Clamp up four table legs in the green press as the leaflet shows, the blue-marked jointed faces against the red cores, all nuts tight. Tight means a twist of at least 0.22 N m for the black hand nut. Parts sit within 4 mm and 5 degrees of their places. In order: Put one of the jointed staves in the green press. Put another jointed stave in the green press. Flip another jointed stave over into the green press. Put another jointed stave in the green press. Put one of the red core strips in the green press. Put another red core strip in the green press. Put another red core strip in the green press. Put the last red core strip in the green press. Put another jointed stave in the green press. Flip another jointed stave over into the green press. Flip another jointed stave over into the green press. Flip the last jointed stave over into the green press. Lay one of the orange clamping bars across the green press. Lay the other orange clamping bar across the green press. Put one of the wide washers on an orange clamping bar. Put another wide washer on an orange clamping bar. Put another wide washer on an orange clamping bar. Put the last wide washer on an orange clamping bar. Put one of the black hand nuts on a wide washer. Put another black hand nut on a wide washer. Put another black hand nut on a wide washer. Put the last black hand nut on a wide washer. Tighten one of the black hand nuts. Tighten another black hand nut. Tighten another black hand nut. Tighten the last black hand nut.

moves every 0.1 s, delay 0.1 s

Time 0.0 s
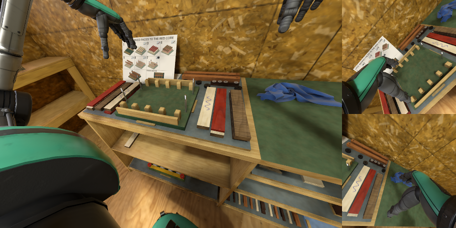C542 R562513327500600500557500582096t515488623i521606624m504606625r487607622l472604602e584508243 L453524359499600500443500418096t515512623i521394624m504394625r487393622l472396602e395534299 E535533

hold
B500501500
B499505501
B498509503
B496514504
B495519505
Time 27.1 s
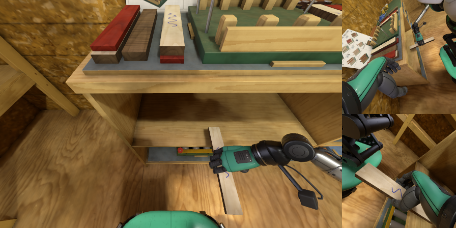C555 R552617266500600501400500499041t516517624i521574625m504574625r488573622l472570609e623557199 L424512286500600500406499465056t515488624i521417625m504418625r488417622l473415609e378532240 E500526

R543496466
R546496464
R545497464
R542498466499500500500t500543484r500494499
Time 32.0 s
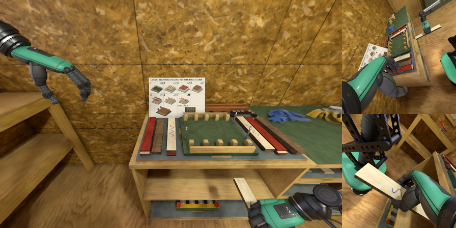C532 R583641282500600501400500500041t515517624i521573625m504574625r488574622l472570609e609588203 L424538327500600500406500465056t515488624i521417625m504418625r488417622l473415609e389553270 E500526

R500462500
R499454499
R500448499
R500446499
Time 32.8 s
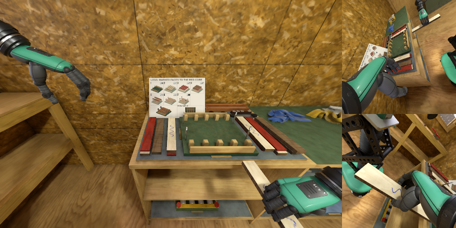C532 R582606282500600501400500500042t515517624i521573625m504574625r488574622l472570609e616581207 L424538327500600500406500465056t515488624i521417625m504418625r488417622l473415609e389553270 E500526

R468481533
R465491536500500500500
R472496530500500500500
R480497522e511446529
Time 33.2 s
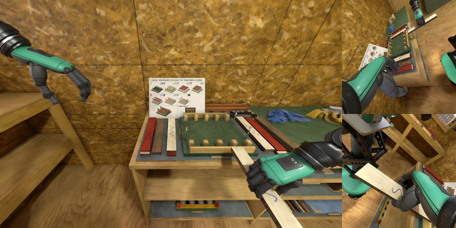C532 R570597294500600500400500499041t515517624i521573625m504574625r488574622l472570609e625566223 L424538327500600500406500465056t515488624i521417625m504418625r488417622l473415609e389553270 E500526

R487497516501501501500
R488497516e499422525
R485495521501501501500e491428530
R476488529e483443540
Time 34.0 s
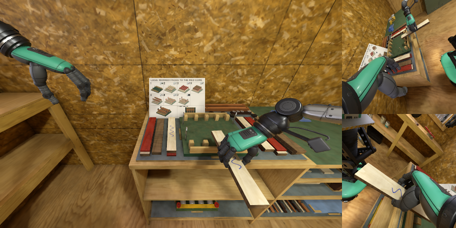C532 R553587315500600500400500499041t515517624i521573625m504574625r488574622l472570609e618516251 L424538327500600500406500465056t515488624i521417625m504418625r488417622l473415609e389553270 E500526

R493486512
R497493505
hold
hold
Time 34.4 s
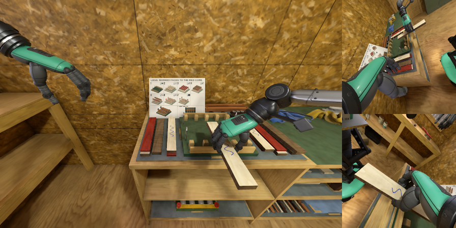C532 R550582320500600500400500499041t515517624i521573625m504574625r488574622l472570609e616514254 L424538327500600500406500465056t515488624i521417625m504418625r488417622l473415609e389553270 E500526

R501499500
R504498500501501500500
R511495499501502499500
R520492498501503499500
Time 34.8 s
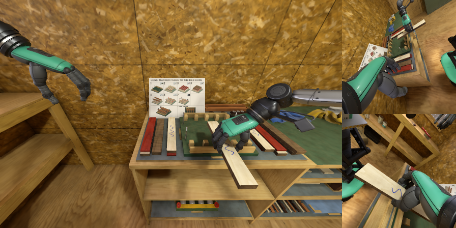C532 R552582320500600501400500501041t515517624i521573625m504574625r488574622l472570609e617515252 L424538327500600500406500465056t515488624i521417625m504418625r488417622l473415609e389553270 E500526

R529490496501504499500
R535490494501505498500t504543484r500492498
R539490490501506498500
R539492487500506499500
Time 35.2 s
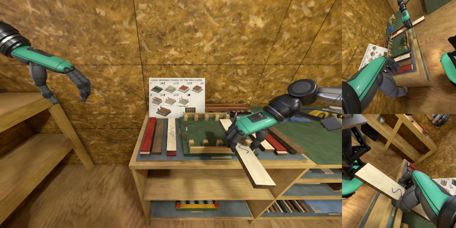C532 R566578318502600502400502508041t516517624i521574625m504574625r487574622l472570609e623521242 L424538327500600500406500465056t515488624i521417625m504418625r488417622l473415609e389553270 E500526

R537495485500505500500e514532472
R532499485499504501500e511536476
R524503486499503501500e508544482
R515507487498501501500e504548489
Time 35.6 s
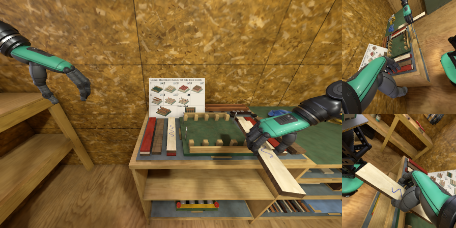C532 R579578312500600502401500515041t516517624i521574625m504574625r487573622l472570609e628537232 L424538327500600500406500465056t515488624i521417625m504418625r488417622l473415609e389553270 E500526

R506508490498499502500e500549497
R497508494498497501500e495550508
R490506499499495500500t501543484m501487496e491547516
R484505501500493500500e488540521
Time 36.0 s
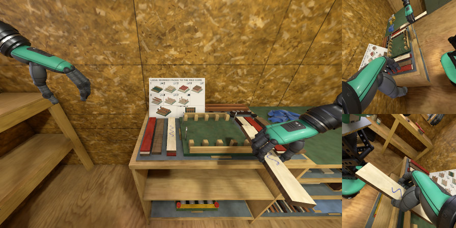C532 R579581309498600500401498512041t516517624i521574625m504574625r487573622l472570609e627553232 L424538327500600500406500465056t515488624i521417625m504418625r488417622l473415609e389553270 E500526

R482503503500493499500e487534523
R481500504501494498500e486527524
R482498505501494498500e487520522
R485497504501495499500e489514518
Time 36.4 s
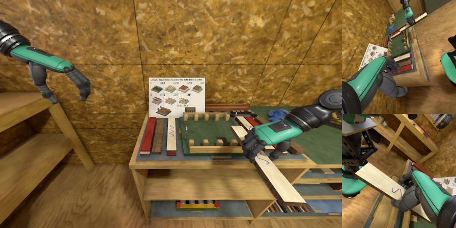C532 R572582310499600499400499503041t516517624i521573625m504574625r487573622l472570609e622567241 L424538327500600500406500465056t515488624i521417625m504418625r488417622l473415609e389553270 E500526

R490497502501497499500e492509512
R495498501
hold
hold
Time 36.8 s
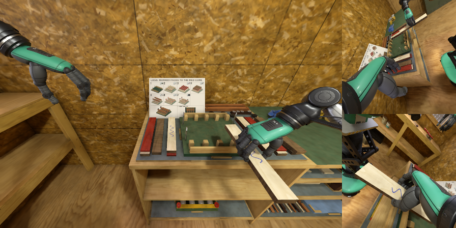C532 R569582311500600500400500500041t516517624i521573625m504574625r487573622l472570609e619572247 L424538327500600500406500465056t515488624i521417625m504418625r488417622l473415609e389553270 E500526

hold
B503496500
B509488500
B516478499
B523468499
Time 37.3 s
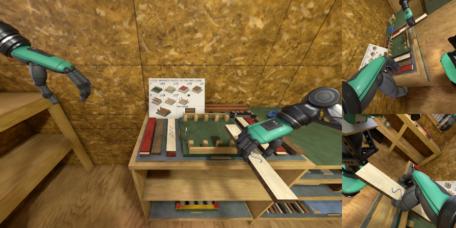C532 R569581312501600500400501500041t516517624i521573625m504574625r487573622l472570609e620572248 L424538327500600501406500465056t515488624i521417625m504418625r488417622l473415609e390553271 E500526

B529460499
B534453499
B538449498
B540445498
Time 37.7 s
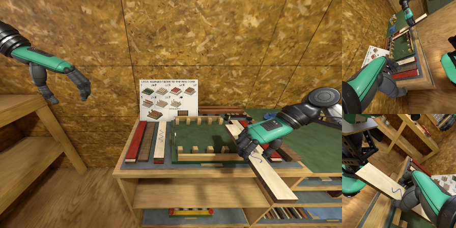C532 R569582311500600500400500500041t516517624i521573625m504574625r487573622l472570609e619572247 L424538327500600500406500465056t515488624i521417625m504418625r488417622l473415609e389553270 E500526

B541444498
B540444498
B539447498
B535451499
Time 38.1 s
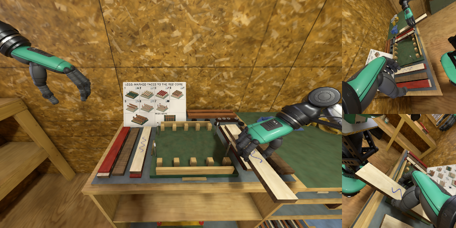C532 R569582311500600500400500500041t516517624i521573625m504574625r487573622l472570609e619572246 L424538327500600500406500465056t515488624i521417625m504418625r488417622l473415609e389553270 E500526

Rt500543484i500477494 B531458499
B525466499
B519475499
B511484500
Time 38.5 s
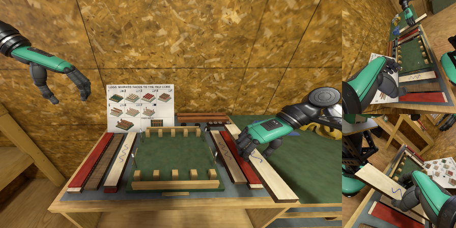C532 R568582311500600500400500500041t515517624i521573625m505574625r487574622l472570609e618572246 L424538327499600500406499465056t515488624i521417625m504418625r488417622l473415609e388553270 E500526

hold
hold
hold
hold
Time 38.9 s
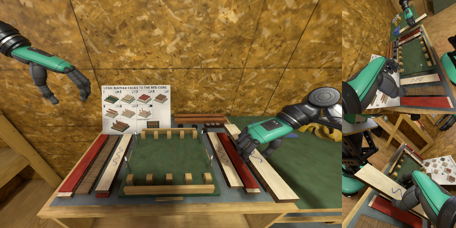C532 R569582311500600500400500500041t514517624i522573625m505574625r487574622l472570609e619572247 L424538327500600500406500465056t515488624i521417625m504418625r488417622l473415609e389553270 E500526

hold
hold
hold
hold
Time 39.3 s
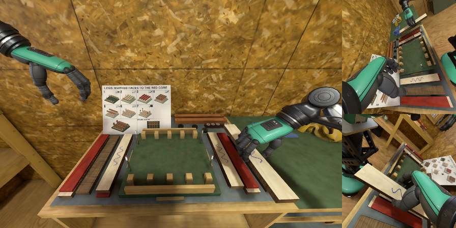C532 R568582311500600500400500500041t514517624i522573625m505574625r487574622l472570609e619572246 L424538327500600500406500465056t515488624i521417625m504418625r488417622l473415609e388553270 E500526

hold
hold
R492500504500500501500t503543485 L499509503500502500500t500498500i500501500m500501500r500501500l500502500e496501495
R483501509501500503500 L498520507500504500500t500496500i500502500r500502500e492502489
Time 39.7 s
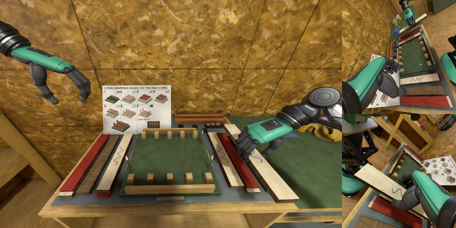C532 R569582311500600500400500500041t514517624i522573625m505574625r487574622l472570609e619572247 L424538327500600500406500465056t515488624i521417625m504418625r488417622l473415609e389553270 E500526

R472502515501500504500 L495534512500506499500t500490500i500505500m500503500r500502500e488502484
R464502519501500505500 L494542515500508498500t500498500i500501500m500501500e488501483
R458502522501500506500 L493548517500509498500t500503500e493506489
R456502523501500507500 L493550518501510498500i500499500
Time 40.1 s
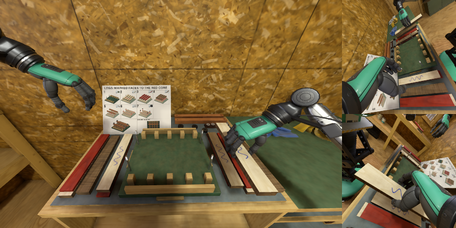C532 R556583318494600501400494500041t515517624i522573625m505574625r487574622l472570609e612577257 L423552332501600500403501475048t515483624i521420625m504420625r488419622l473417609e384554264 E500526

R456503523501500507500 L494551518501510499500
R456503523502500508500 L494550517500510499500
R457506523502500507500 L494550516500510499500
R459511521502500507500 L494551515501509499500
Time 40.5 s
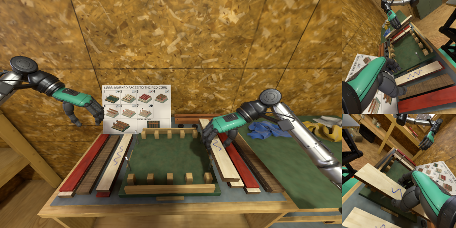C532 R540584326485599501401485499042t515517624i522573625m505574625r487574622l472570609e603580265 L420571338503600500401503487052t515486624i521420625m504419625r488419622l473417609e386559265 E500526

R468520516501500505500 L495552513501507499500
R479527511501500504500 L497551510501505500500
R491525505 L498548505500503500500
R497518501 L500543502e503510497
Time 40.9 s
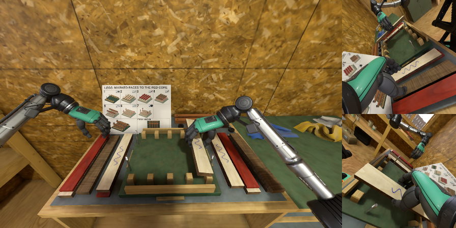C532 R526591333479598502402479499042t515517624i522573625m505574625r487574622l472570609e595585269 L418592344504600500400504498052t515487624i521420625m504419625r488419622l473417609e390565267 E500526

R500509499 L500532500
R500503499 L500520500
L500510499
L500502500501500500500
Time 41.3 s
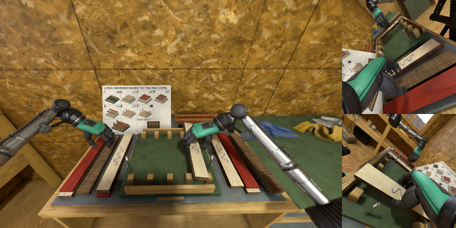C532 R525597334478597502403478499042t515517624i522573625m505574625r487574622l472570609e594587268 L418607344504600499400504499052t515487624i521420625m504419625r488419622l473417609e391569267 E500526

hold
hold
hold
hold
R501502501501500499500 L505502499
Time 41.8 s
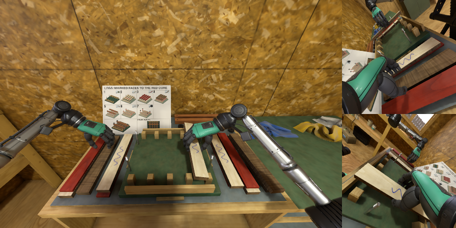C532 R525597334478597502403478499042t515517624i522573625m505574625r487574622l472570609e594587268 L418607344504600500400504499052t515487624i521420625m504419625r488419622l473417609e391569266 E500526

R501505503502500498500 L510505499
R501507502 L510511499
R500507501500500500500 L505515500
R500509500 L501514500
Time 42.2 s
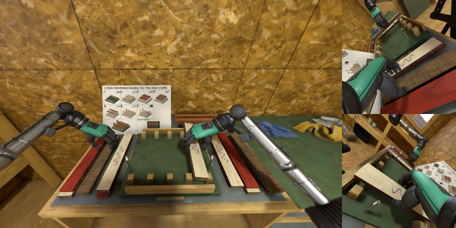C532 R526599335480598504402480498042t515517624i522573625m505574625r487574622l472570609e594587268 L421609344504600500400504499052t515487624i521420625m504419625r488419622l473417609e391571266 E500526

R500509499 L500510500
R503506499 L500507500
R505502500501500499500 L499506500
R503502500502500493500 L497504499
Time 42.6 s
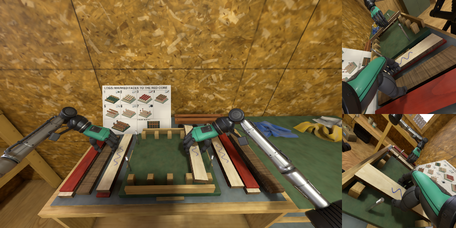C532 R526603335479598503402479498042t515517624i522573625m505574625r487574622l472570609e594588267 L421614344504600500400504499052t515487624i521420625m504419625r488419622l473417609e392572266 E500526

R498505499503500487500 L494501499
R497507498503501487500 L492499500
R497507496503501490500 L492499500
R498508497503500495500 L493499500
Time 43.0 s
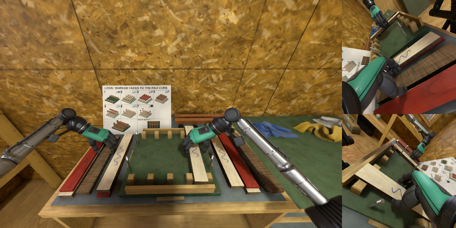C532 R526605335492600506400492498042t515517624i522574625m505574625r487574622l472570609e594586269 L419616344505600500400505499052t515486624i521420625m504420625r488419622l473417609e392572266 E500526

R499510498 L494500500
R500512499499500500500 L497502500t499502500
R500513500497500500500 L501504500
R499512501496500500500 L503506499
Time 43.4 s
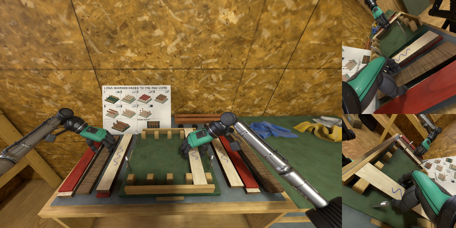C532 R526609334497600508400497498042t515517624i522574625m505574625r487574622l472570609e594587268 L417616344505600500400505499051t515485624i521420625m504420625r488419622l473417609e392572266 E500526

R499509501497500500500t503543484i498476493r501492497 L503506499t500504501
R500504500 L499505500
L496504500
R500499500 L497503500500500500500t500503500
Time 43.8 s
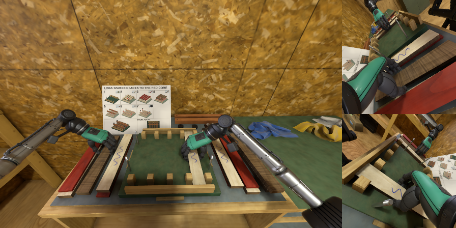C532 R526613334497600503400497498042t515517624i520574625m505574625r488574621l472570609e593588268 L418618344504600500400504499052t515486625i521420625m504420625r488419622l473417609e392573266 E500526

L499504500
hold
Ri500477494r501493498
hold
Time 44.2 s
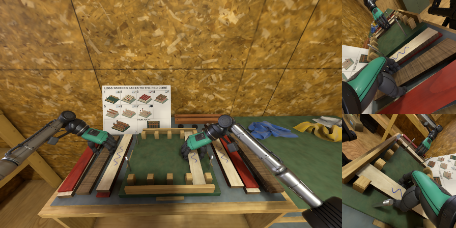C532 R526613334497600503400497498041t515517624i520574625m504574625r488574621l472570609e593588268 L417619344504600500400504499053t515487625i521419625m504419625r488419622l473417609e392573266 E500526

R500499500500501500500
Lt500502499
hold
R500500500500500500500t502533491i500482496m500490497r500495499
Rt500512498i500494499m500496499r500498500 L500500499i500501500
Rt500499500i500501500m500501500r500501500l500501500 Lm500501500
Rt500499500m500501500r500501500l500502500
Rt500499500i500502500m500502500r500502500l500503500
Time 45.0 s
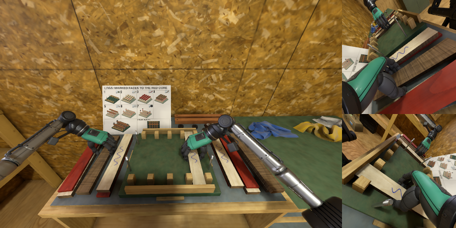C532 R526613334496600503400497499044t515515624i521575626m504575625r488575621l472570609e593588268 L417619344504600500400504499053t514487624i521420625m504419625r488419622l473417609e392573266 E500526

Rt500499500i500502500m500502500r500502500l500503500 Lt501501501
Rt500495500i500505500m500505500r500506500l500507500
Rt500495500i500507500m500507500r500507500l500511500
Rt500497500i500504500m500504500r500505500l500510500
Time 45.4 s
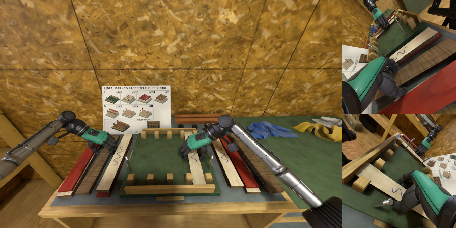C532 R526613334497600503400497499053t515512624i521579626m504579626r488580621l472576609e593588268 L417619344504600500400504499053t515488625i521420625m504420625r488419622l473417609e392573266 E500526

Rt500501500i500501500m500501500r500501500
R499498500 Lt501500500
R500490500
R500478500
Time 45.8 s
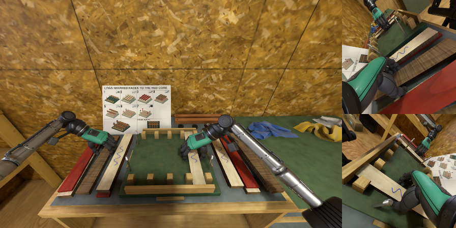C532 R526612334497600503400497499055t515511624i521582626m504582626r488582621l472584609e593588268 L417619344504600500400504499053t515487625i521420625m504420625r488419622l473417609e392573266 E500526

R501464500
R503456500
R512453503
R524458506
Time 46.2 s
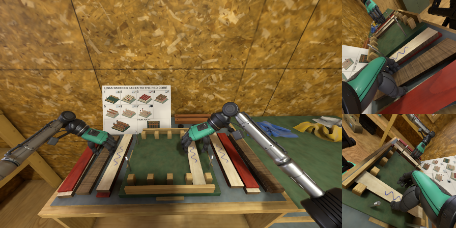C532 R527598334496600503400496499055t515512624i521582626m504582626r488582621l472584609e593584272 L417619344504600500400504499053t515487625i521420625m504420625r488419622l473417609e392573266 E500526

R537472510499500500500 Lt500500499
R547487513
R552497514499500501500
R552502514 Lt499500500
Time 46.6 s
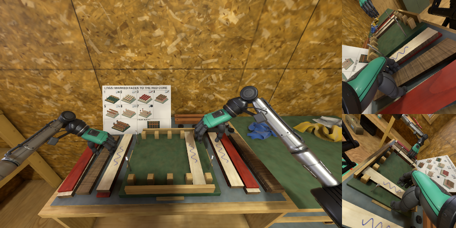C532 R543588339496600503400496499055t515512624i521582626m504582626r488582621l472584609e597578273 L417619344504600500400504499052t516487624i521420625m504420625r488419622l473417609e392573266 E500526

R547513512499500500500
R539525511499500500500
R525536506
R512539503
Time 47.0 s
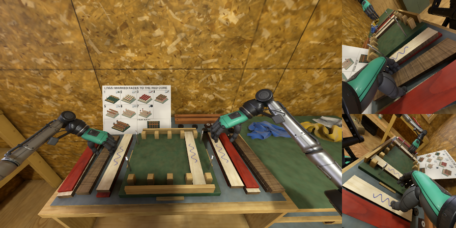C532 R561595344495600501400495499055t515512624i521582626m504582626r488582621l472584609e601576271 L417619344504600500400504499052t515487624i521420625m504420625r488419622l473417609e392573266 E500526

R503532501
R500520500
R499509500
hold
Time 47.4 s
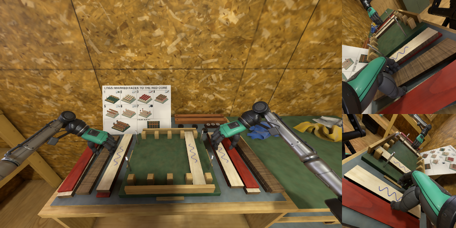C532 R562606344495600501400495499055t515512624i521582626m504582626r488582621l472584609e601579268 L417619344504600500400504499052t515487624i521420625m504420625r488419622l473417609e392573266 E500526

hold
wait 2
R497506499
R494512499500501500500
R495515499
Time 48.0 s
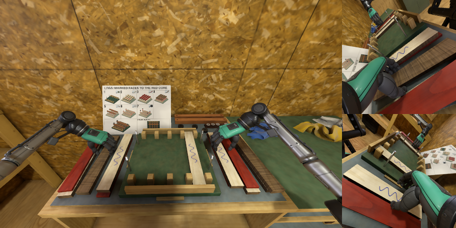C532 R562608344495600501400495499055t515512624i521582626m504582626r488582621l472584609e601580268 L417619344504600500400504499052t515487624i521420625m504420625r488419622l473417609e392573266 E500526

R497513500
R497509499
R494506499
R492507499t500502500
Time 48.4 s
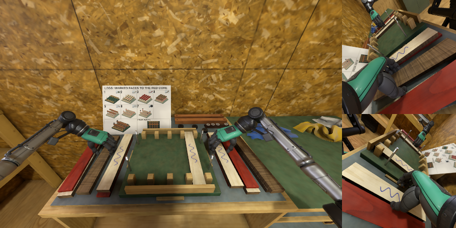C532 R560612344496600502400496500057t515510624i521582626m504582626r488582621l472584609e601582267 L417619344504600500400504499052t515487624i521420625m504420625r488419622l473417609e393573266 E500526

R489506500
R488506500t501507501
R489505500t501507501
R492498500t501510500
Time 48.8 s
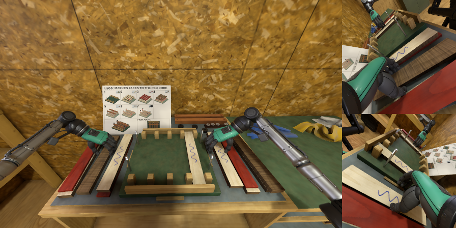C532 R556612344497600502400497500063t515504624i521582626m504582626r488582621l472584609e599582268 L417619344504600500400504499052t515487624i521420625m504420625r488419622l473417609e393573266 E500526

R495491500t501514500
R499486500t501510500
R501485499t499500500
R501490499t499496500
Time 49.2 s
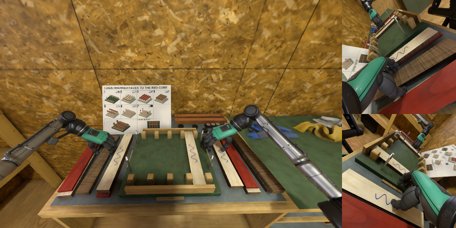C532 R555609344496600501400496500050t516517625i521582626m504582626r488582621l472584609e599582268 L417619344504600500400504499052t515487624i521420625m504420625r488419622l473417609e392573265 E500526

hold
hold
hold
hold
R509500500
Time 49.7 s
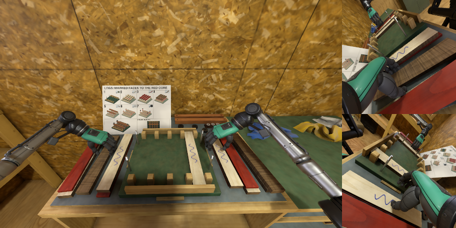C532 R555607344495600501400495500054t515513624i521582626m504582626r488582621l472584609e599581269 L417619344504600500400504499052t515487624i521420625m504420625r488419622l473417609e392573265 E500526

R517501500
R516509500
R508516500
R502517500
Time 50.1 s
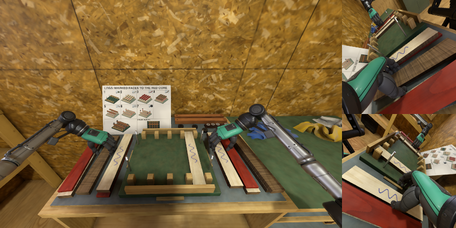C532 R560609344495600501400495500054t515513624i521582626m504582626r488582621l472584609e600581268 L417619344504600500400504499052t515487624i521420625m504420625r488419622l473417609e392573266 E500526

R499512500
R495507499
R491507499
R488507500e498502501
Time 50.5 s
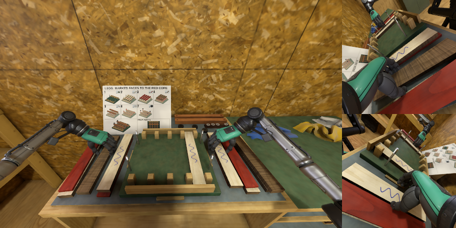C532 R559612344496600502400496500056t514511624i521582626m504582626r488582621l472584609e600582268 L417619344504600500400504499052t515487624i521420625m504420625r488419622l473417609e393573266 E500526

R488504500t501501500
R490498500t501504500
R493491499t501508500
R497485500t501508500
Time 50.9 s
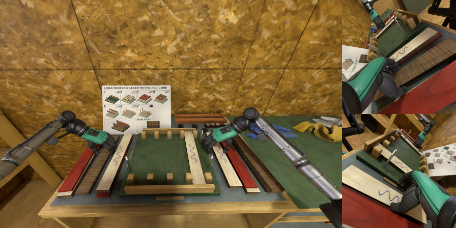C532 R555612344496600501400496500058t515509624i521582626m504582626r488582621l472584609e599582268 L417619344504600500400504499052t515487624i521420625m504420625r488419622l473417609e392573266 E500526

R500483500t500503500
R501489500t500499500
hold
hold
